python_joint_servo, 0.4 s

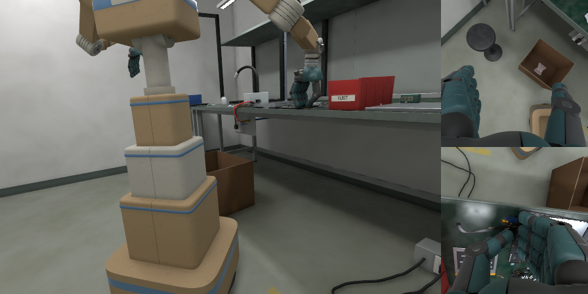R joints 9 47 63 55 -77 -71, 424 -584 790, 8 11 -99, 61 78 14, 9, tips 0 -16 180, 43 19 184, 14 19 184, -14 19 184, -43 19 184. L joints 26 49 93 48 -90 99, 608 465 1063, 44 0 -90, -1 -100 0, 156, tips 0 97 180, 43 -93 183, 14 -93 183, -14 -93 183, -43 -93 183. Torso joints 621. Camera -862 -531 858, 93 31 -22, 30 -95 -7
right.servo_j([0.154, 0.822, 1.104, 0.964, -1.346, -1.236])
right.gripper.move(0.009)
right.move_thumb(0.000, -0.016, 0.180)
right.move_index(0.043, 0.019, 0.184)
right.move_middle(0.014, 0.019, 0.184)
right.move_ring(-0.014, 0.019, 0.184)
right.move_little(-0.043, 0.019, 0.184)
left.servo_j([0.450, 0.861, 1.624, 0.831, -1.579, 1.733])
left.gripper.move(0.156)
left.move_thumb(0.000, 0.097, 0.180)
left.move_index(0.043, -0.093, 0.183)
left.move_middle(0.014, -0.093, 0.183)
left.move_ring(-0.014, -0.093, 0.183)
left.move_little(-0.043, -0.093, 0.183)
torso.move(0.621)

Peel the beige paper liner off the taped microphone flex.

right.servo_j([0.148, 0.833, 1.144, 0.960, -1.370, -1.203])
right.gripper.move(0.004)
right.move_index(0.043, 0.013, 0.185)
right.move_middle(0.014, 0.013, 0.185)
right.move_ring(-0.014, 0.013, 0.185)
right.move_little(-0.043, 0.013, 0.185)
left.servo_j([0.442, 0.868, 1.636, 0.838, -1.577, 1.740])
